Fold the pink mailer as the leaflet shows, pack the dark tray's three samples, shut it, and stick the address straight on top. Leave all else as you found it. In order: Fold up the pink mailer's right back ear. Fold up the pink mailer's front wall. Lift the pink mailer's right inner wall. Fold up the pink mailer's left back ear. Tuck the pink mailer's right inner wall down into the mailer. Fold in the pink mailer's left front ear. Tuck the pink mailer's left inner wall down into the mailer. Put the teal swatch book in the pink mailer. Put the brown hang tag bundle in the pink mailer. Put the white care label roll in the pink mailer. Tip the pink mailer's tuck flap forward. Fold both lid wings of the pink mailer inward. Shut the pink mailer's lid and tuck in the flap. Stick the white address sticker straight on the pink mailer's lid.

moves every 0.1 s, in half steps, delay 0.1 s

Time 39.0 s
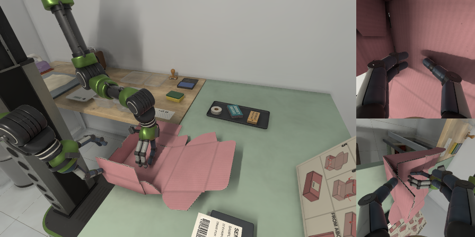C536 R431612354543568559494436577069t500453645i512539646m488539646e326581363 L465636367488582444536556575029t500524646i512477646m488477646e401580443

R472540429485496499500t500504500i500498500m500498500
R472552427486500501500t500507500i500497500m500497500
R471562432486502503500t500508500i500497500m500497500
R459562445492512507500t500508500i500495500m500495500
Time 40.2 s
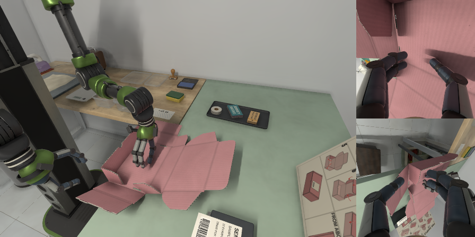C536 R419611344542578547510444582040t500471646i512528647m488529647e323580364 L464631367486581443536558573062t500549646i512470646m488470646e401580445

R619490580498506518500t500504500i500495500m500495500 L568452615471512509500t500487500
R628510575498508518500m500496500 L576468623471512509500t500484500
R629528568496508519500t500507498i500494499m500494499 L579474626471512509500
R623546562496508517500t500501500i500499500m500500501 L582478627472512506500t500495500
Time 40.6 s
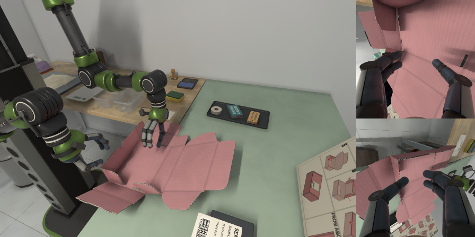C536 R439610357535582545519447583030t500476645i512523646m488523646e344583356 L474623385478570432536570561058t500540645i512464646m488464646e404580450

R612564557496508517500t500498501m500501501 L577480620474512506500
R596584553496508517500 L556484588482508505500
R582600550498508516500 L528490549490504502500
R556602538498506511500t500499500i500501500
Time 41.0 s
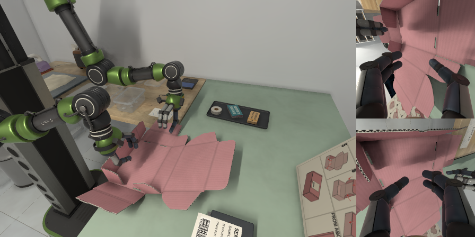C536 R457622366529587541528452583029t500476646i512522646m488523647e363581356 L486620402472560425537579549055t500537645i512464646m488464646e411579454

R535592525498504507500
R516572513
R504552505
R498532501 L498500501
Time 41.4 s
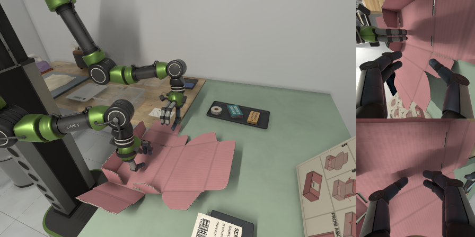C536 R463636370525588540532454583030t500476646i512523646m488523647e368580357 L486620404472559424537580548055t500537645i512464646m488464646e411579454

hold
hold
Rt500495502
hold
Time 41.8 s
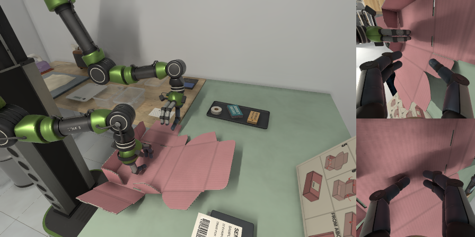C536 R463638370526588539532454583025t500481644i512523646m488523647e368580357 L486620404472559424537579548055t500537645i512464646m488464646e411579454

Rt500493503
Rt500492503
Rt500491503 L505500502
Rt500490503 L535512519
Rt500489504 L568526536
Rt500488504 L586542539
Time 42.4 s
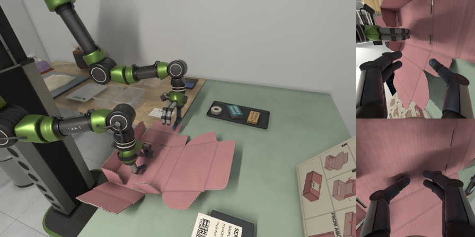C536 R463638370526588539532454583026t500480644i512523646m488523647e369580357 L491622406472559424537580548055t500537645i512464646m488464646e415577454

Rt500488504 L581554526
R499512503t500487503 L559556498
Rt500487503 L534550472
Rt500486503 L504534443
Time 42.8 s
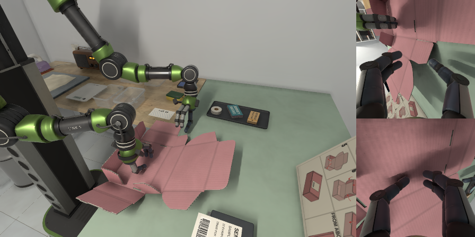C536 R463637370525589539532454583027t500479645i512523646m488523647e369580357 L502630408471558424537580547055t500537645i512464646m488464646e427572453

L481514428
Rt500486503 L464492445504498499500
Rt500485504 L455472472506496500500
L453456488511494500500
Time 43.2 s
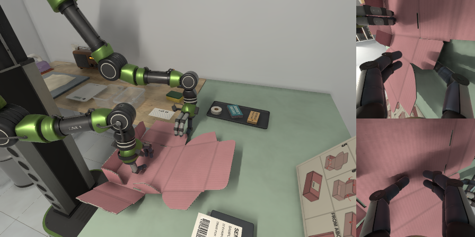C536 R463637370525589539532454583028t500478645i512523646m488523647e369580357 L498631399472560425537579549055t500537645i512464646m488464646e423574450

Rt500484504 L452448487513492499500
L451450474513492499500
Rt500484503 L450456459513494499500
Rt500484503 L453468445513494499500t500498500
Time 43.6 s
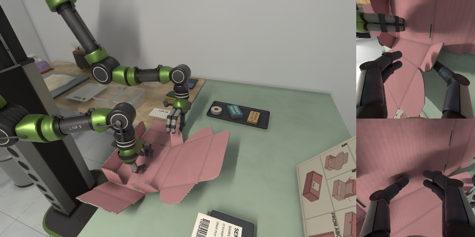C536 R464637370525589539532454583028t500478645i512523646m488523647e369579357 L490623396476565428535575556057t500538646i512464646m488464646e415577450

L456482436513494499500t500497500
Rt500483503 L464498430513492499500
L473512425513492501500
Rt500482503 L486526426513492501500
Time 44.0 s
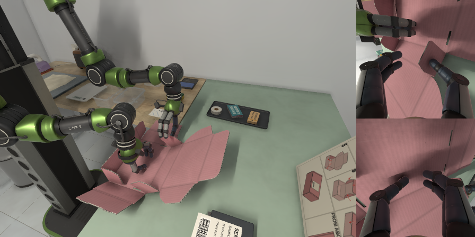C536 R464637370525589539532454583028t500477645i512523646m488523647e369579357 L484622385479571433533570563055t500537646i512464646m488464646e412578446

L495534431513492499500t500498500
L500530451
Rt500482503 L500514478
Rt500481503 L500490517496502501500
